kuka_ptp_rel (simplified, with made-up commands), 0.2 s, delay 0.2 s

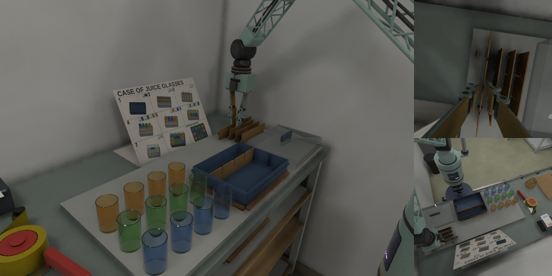R joints 18 49 90 0 42 72, 852 -263 913, 0 0 -100, -100 0 0, 20. Torso joints 151. Camera 202 780 1363, 57 -72 -40, -77 -64 5

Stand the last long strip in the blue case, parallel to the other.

GRIP(0.0)
